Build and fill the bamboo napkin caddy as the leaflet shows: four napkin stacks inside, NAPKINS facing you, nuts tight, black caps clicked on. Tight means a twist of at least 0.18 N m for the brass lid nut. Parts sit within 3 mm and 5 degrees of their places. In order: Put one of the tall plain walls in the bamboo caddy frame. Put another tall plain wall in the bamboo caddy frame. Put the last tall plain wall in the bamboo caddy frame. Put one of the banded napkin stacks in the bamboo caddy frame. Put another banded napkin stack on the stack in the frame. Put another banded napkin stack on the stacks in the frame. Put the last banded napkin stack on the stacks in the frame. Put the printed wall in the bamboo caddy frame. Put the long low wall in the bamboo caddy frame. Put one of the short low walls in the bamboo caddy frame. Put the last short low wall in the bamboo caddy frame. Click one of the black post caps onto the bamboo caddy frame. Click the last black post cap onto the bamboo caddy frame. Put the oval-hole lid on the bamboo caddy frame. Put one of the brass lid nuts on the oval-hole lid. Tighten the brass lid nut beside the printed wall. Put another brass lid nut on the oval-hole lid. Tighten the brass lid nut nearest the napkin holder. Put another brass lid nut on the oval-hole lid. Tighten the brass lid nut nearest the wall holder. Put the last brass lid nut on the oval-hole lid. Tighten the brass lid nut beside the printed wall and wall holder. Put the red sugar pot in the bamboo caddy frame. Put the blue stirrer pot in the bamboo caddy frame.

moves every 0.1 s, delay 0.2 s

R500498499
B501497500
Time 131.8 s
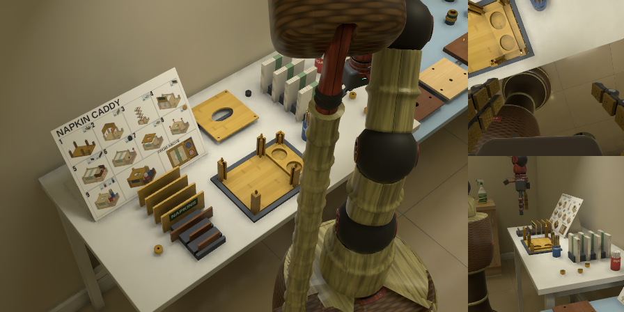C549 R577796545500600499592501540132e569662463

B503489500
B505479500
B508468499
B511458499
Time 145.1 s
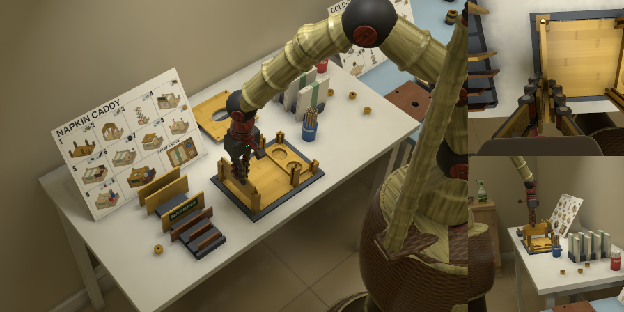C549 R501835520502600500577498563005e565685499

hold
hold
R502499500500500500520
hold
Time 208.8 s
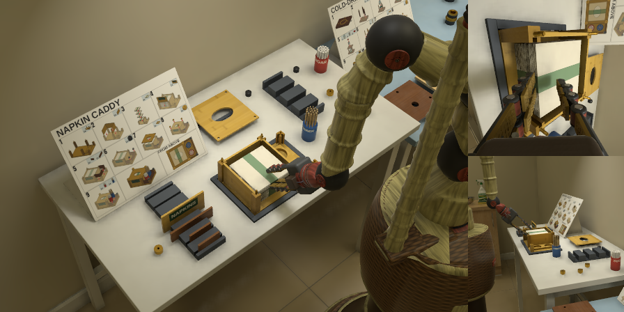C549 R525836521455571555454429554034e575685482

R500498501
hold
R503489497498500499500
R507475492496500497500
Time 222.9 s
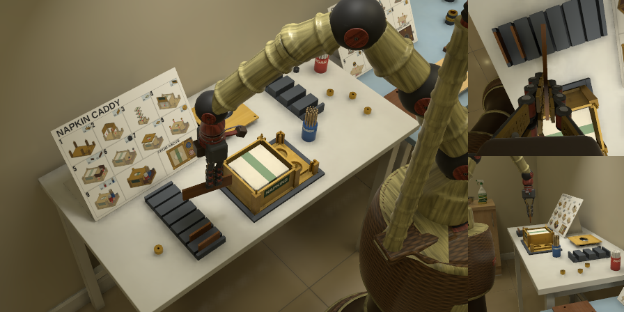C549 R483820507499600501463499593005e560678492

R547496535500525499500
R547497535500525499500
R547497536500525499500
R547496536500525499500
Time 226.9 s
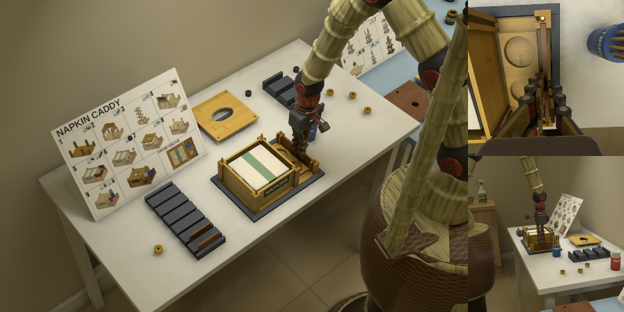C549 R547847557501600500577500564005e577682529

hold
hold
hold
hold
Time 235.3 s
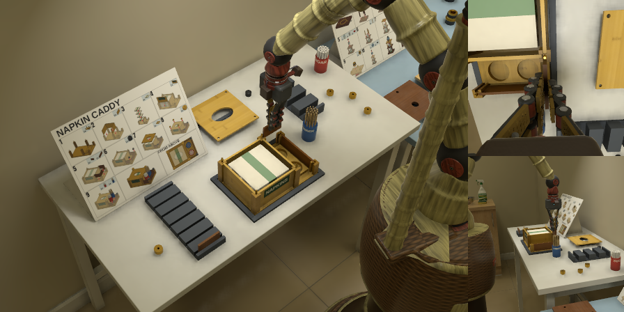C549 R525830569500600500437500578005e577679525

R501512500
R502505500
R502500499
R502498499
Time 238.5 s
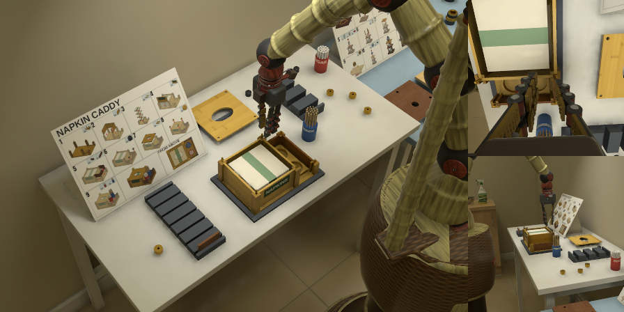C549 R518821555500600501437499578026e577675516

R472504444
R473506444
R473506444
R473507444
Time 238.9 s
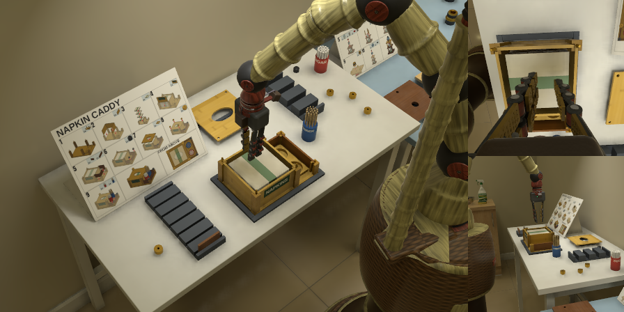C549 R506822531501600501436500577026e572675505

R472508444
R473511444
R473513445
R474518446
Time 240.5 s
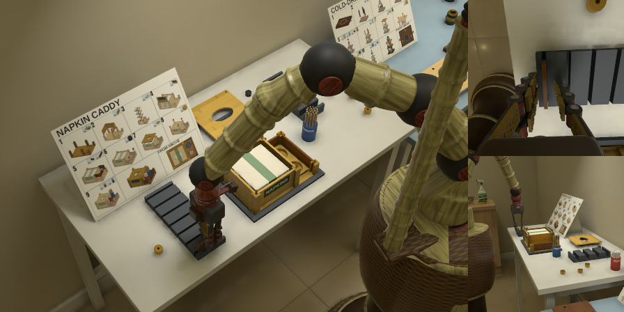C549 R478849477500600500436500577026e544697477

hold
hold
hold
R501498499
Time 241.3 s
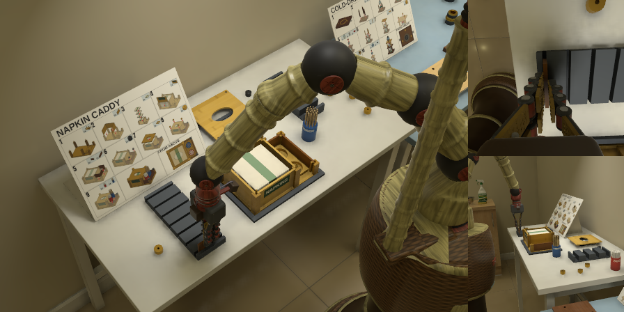C549 R479848477500600500436500577006e545697477

R521451516
R531457524
R537465530
R542475535
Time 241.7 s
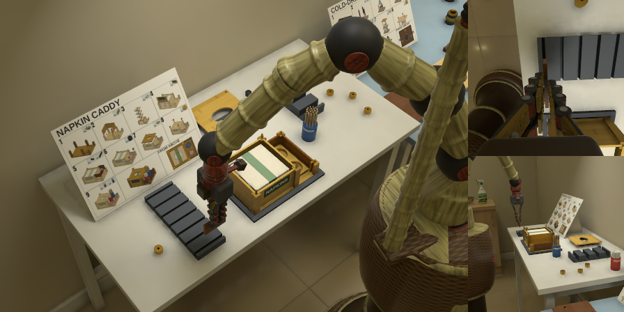C549 R485829482498600500436499577005e556684480

R544481537
R545486537
R546488537
R547489538
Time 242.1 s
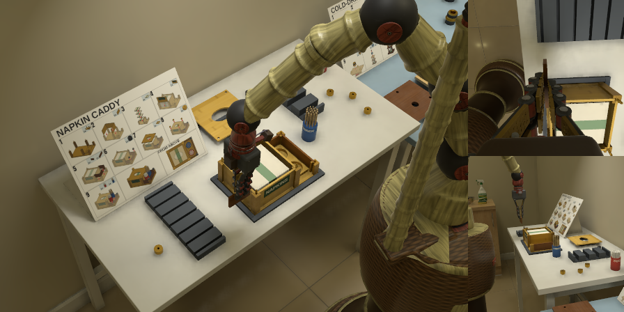C549 R502819497498600499436500577005e571672487

R547489538
R546490538
R546492538
R547495539
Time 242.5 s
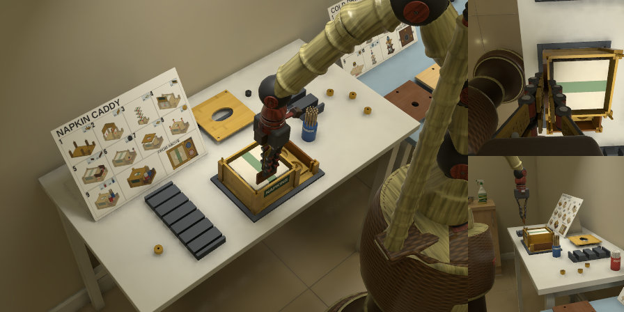C549 R521815514498600499436500577005e585666493

R547498538
R544503535501500498500
R538508531
R526514521
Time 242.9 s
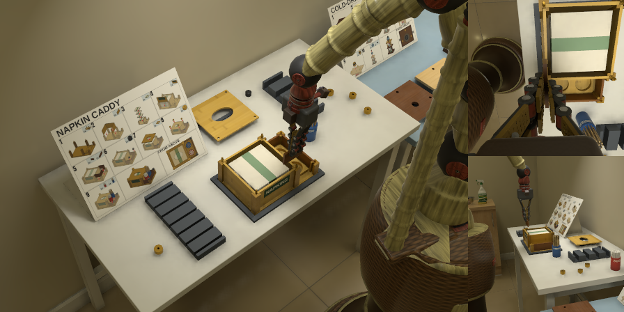C549 R540813530498600499436500577005e597662498

R515517511
R507511504
R503503501
hold
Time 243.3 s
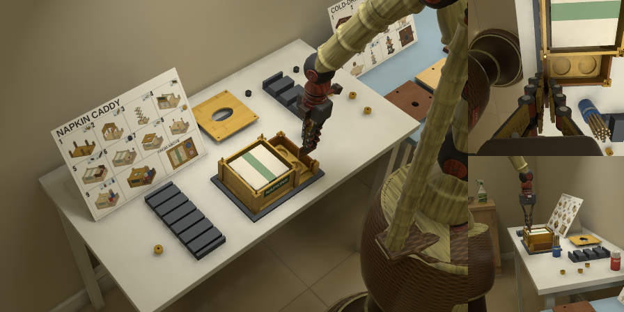C549 R549820538500600499436501577005e598664503

hold
hold
hold
R502500500
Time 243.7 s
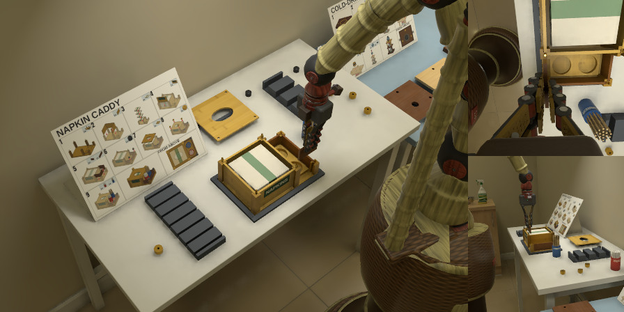C549 R550820539500600500436500577005e597664504

R502503500
R502512500
R502519499
R501518499
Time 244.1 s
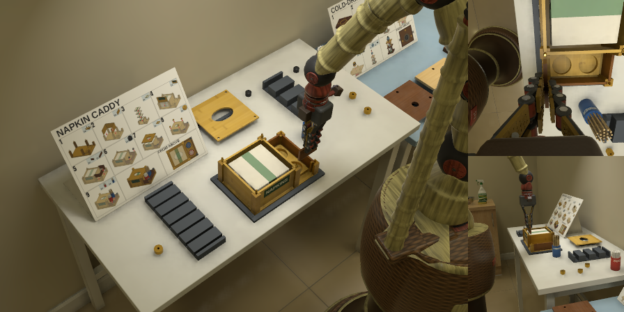C549 R550821539500600500436500577005e597664504

R500511500
R502505499
hold
hold
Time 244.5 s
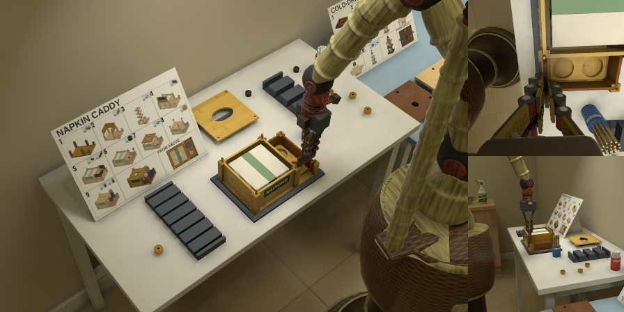C549 R550829539500600500436500577005e592668508

hold
R501510500
R501521500
R501521499
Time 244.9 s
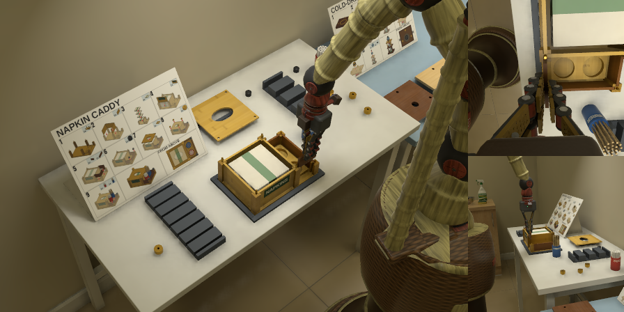C549 R550829539500600500436500577005e591668508

R501513499
R502505499
hold
hold
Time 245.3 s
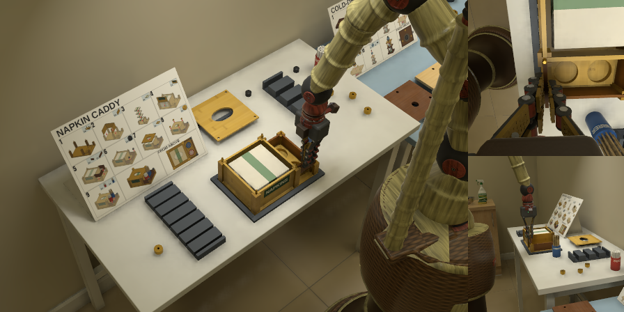C549 R550838539500600500436501577005e586673512

hold
R500511500
R500522500
R501523499
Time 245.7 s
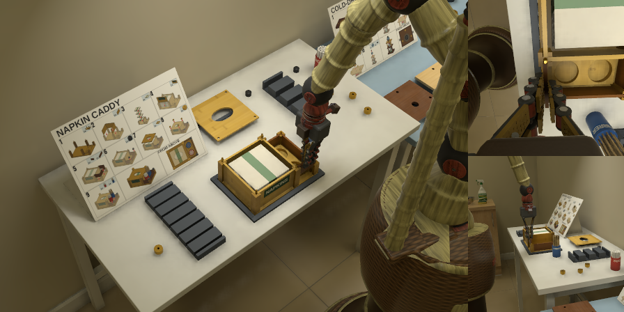C549 R550838539500600500436500577005e586673512

R501516499
R502507499
hold
hold
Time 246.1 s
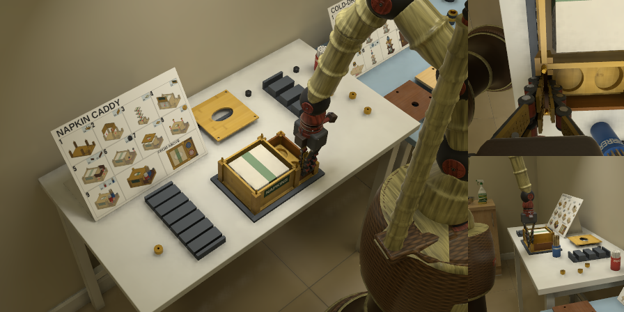C549 R550847539500600500436501577005e579680517

hold
R501499500500500500538
hold
hold
hold
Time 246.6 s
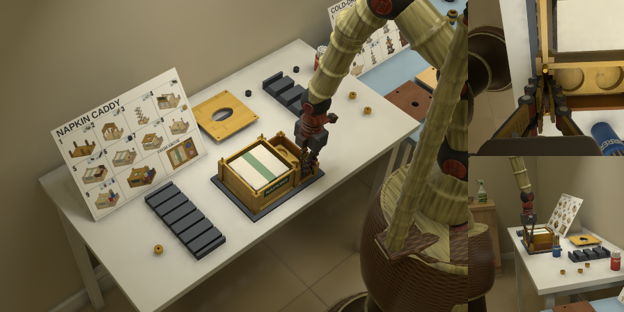C549 R550847539500600500436500577005e579680517

hold
hold
hold
hold
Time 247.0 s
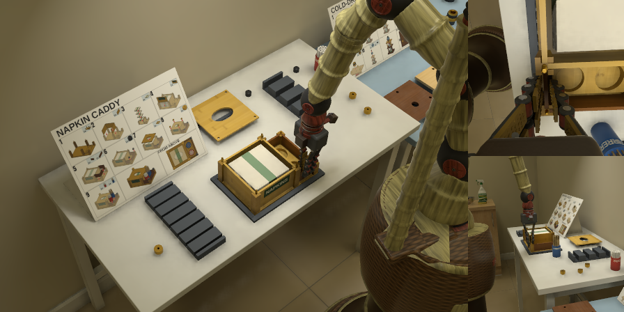C549 R550847539500600500436500577015e579680517

hold
hold
R501496499
R501483499
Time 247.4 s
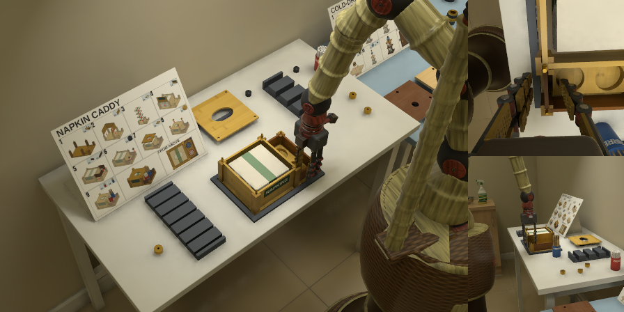C549 R550847539500600500436500577044e579680517

R501467500
R501453501
R502446504500501500500
R502450512500502500500
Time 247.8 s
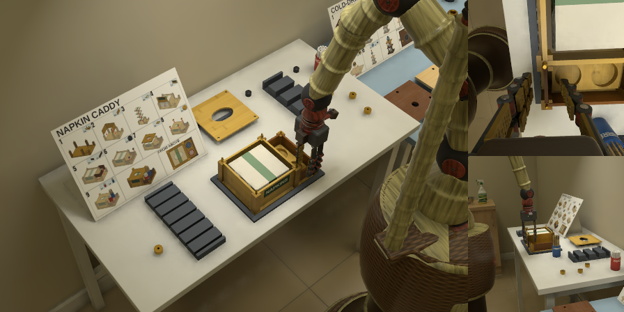C549 R550841539500600500436500577044e584675514

R502459522500504500500
R501472536500505499500
R501482547500506499500
R502493553500507499500
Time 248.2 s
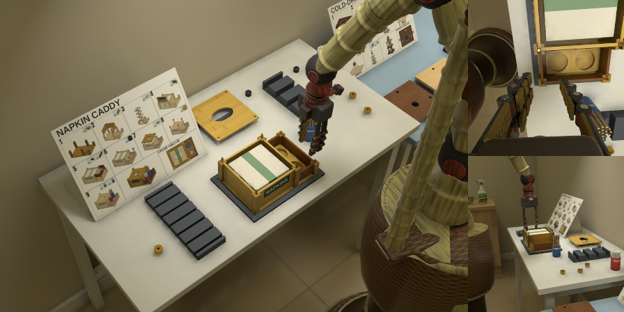C549 R550820544499600500439499579044e597665506

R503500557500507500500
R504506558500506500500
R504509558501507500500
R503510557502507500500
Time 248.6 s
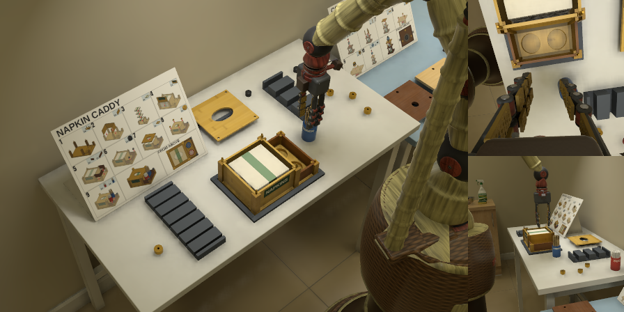C549 R550817566500600499446500584044e597668516

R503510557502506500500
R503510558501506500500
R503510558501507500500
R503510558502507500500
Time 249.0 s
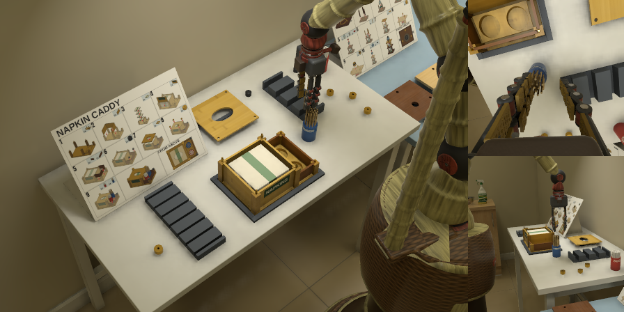C549 R550821591500600499455500589044e593676532

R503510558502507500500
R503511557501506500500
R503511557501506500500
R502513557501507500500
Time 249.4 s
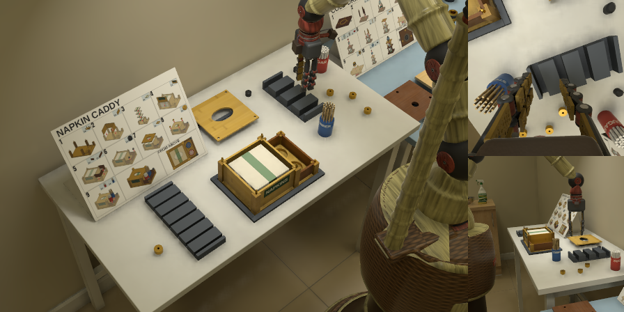C549 R551826616500600499464501593044e591688547

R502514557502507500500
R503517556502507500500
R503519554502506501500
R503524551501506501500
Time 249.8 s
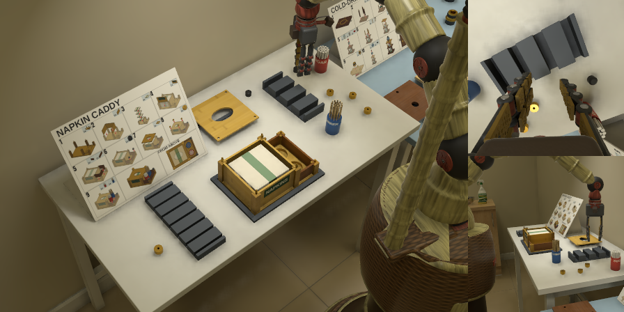C549 R551832641500600499473501596044e590704562

R503528546501506501500
R502531532502505500500
R501529518502504500500
R500517507
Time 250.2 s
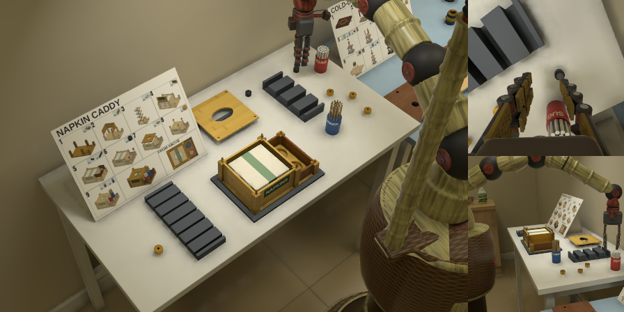C549 R551842663500600498482501598044e589727576

hold
hold
hold
hold
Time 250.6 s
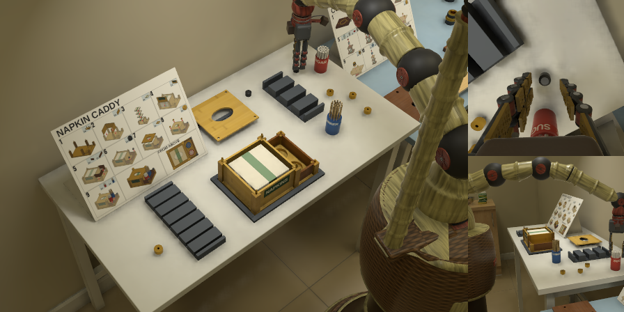C549 R551850668500600500486500599044e589737579

hold
R501513499
R501524499
R501520498
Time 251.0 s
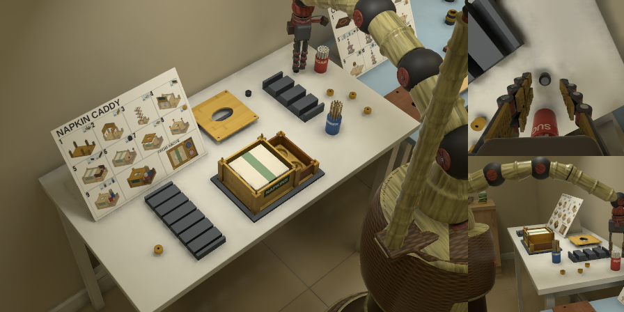C549 R551850668500600500486500599044e589737579

hold
R501497498
Re499507503
hold
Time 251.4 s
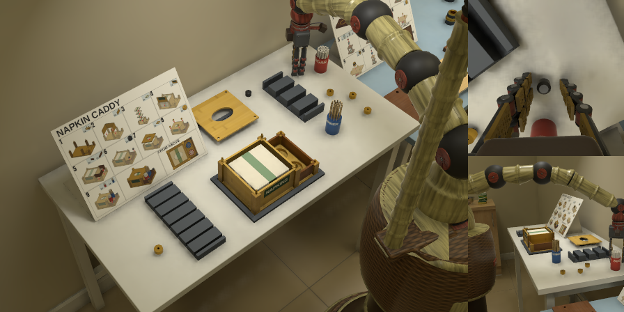C549 R551857669500600500486500599044e588742580

hold
R501498499500500500460
R502498499500500500460
R502498499500500500460
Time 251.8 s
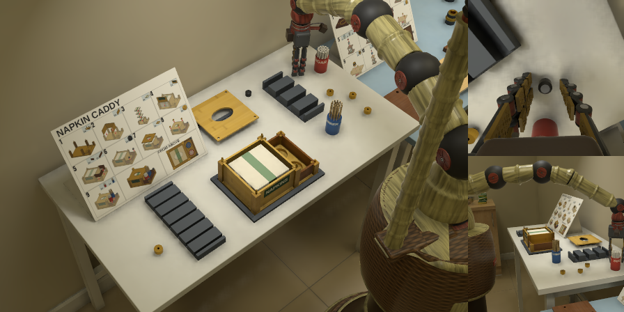C549 R551857668500600500486500599044e588742580

hold
hold
R501498498501500501462
hold
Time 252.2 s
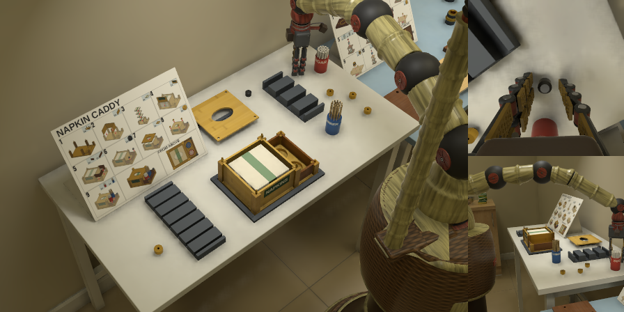C549 R551857668500600500486500599038e588742580

R501497499500500500500
hold
hold
R502495498
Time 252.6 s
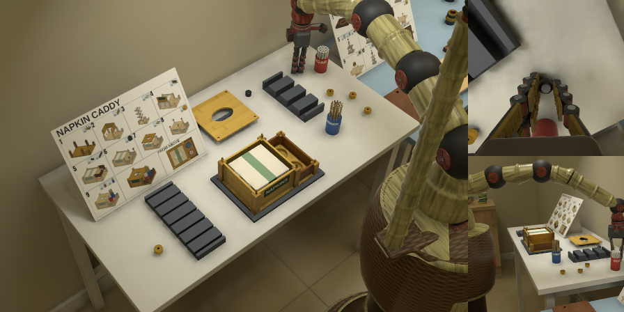C549 R551857668500600501486499599020e588741580

R502480494500499500500
R502463489500498500500
R502453477500497500500
R503455463499496500500
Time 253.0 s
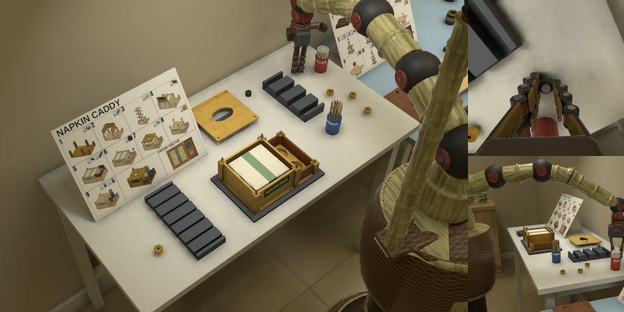C549 R551855668500600500485500599020e588738579

R503461453499495500500
R503468447499494500500
R503476442499494499500
R503481440498494499500
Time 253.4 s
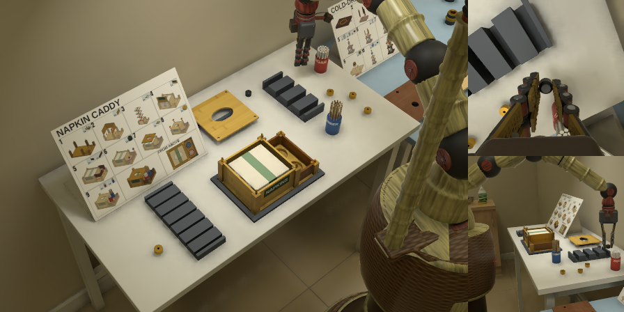C549 R552836654499600502479498598020e590713569

R504485439498494500500
R504488438498494500500
R504490437498494499500
R503490438499494499500
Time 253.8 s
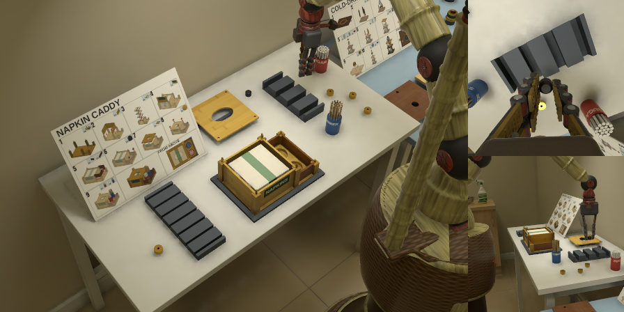C549 R553828629499600502471498596020e592693554

R503491438499495500500
R504491437498495500500
R504492437498494500500
R504493438499494500500
